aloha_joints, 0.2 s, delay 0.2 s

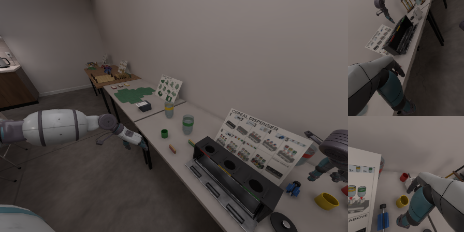R joints 122 62 -116 104 -124 87 -63, 707 -471 169, -1 1 -100, 34 -94 -1, 54, tips 22 8 154, 22 110 155, 8 54 92. L joints 61 88 -59 112 108 -40 -67, 558 438 109, 21 8 -97, -31 95 1, 59, tips 21 -3 153, 21 -112 154, 9 -54 93. Torso joints 482. Base. Camera 196 35 684, 76 33 -56, 39 -92 0
[1.059, 1.527, -1.031, 1.962, 1.885, -0.700, -1.171, 0.50, 0.021, -0.003, 0.153, 0.021, -0.112, 0.154, 0.009, -0.054, 0.093, 2.131, 1.083, -2.030, 1.817, -2.156, 1.525, -1.098, 0.45, 0.022, 0.008, 0.154, 0.022, 0.110, 0.155, 0.008, 0.054, 0.092, 0.482, 0.000, 0.000, 0.000]

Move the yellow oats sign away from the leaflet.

[1.060, 1.529, -1.029, 1.964, 1.886, -0.700, -1.171, 0.50, 0.021, -0.004, 0.153, 0.021, -0.112, 0.154, 0.009, -0.055, 0.092, 2.122, 0.977, -2.001, 1.740, -2.005, 1.708, -0.826, 0.50, 0.022, 0.003, 0.153, 0.022, 0.111, 0.154, 0.008, 0.055, 0.093, 0.481, 0.000, 0.000, 0.000]
